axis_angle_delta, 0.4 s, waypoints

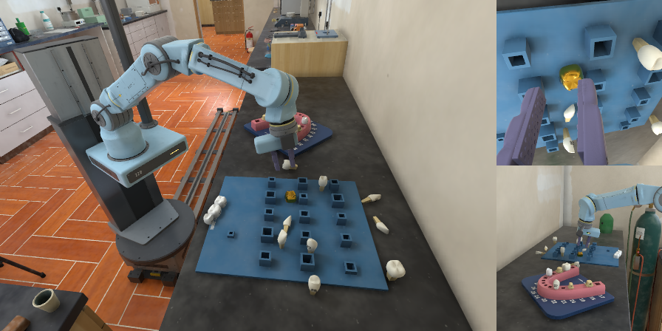R 767 105 91, 24 -1 -97, 74 65 18, 29. Camera 1017 -368 491, -51 61 -61, 79 61 -6

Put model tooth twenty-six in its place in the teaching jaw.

position: 4.8 -13.1 -1.4; rotation: -0.50 -0.23 0.83 26.9
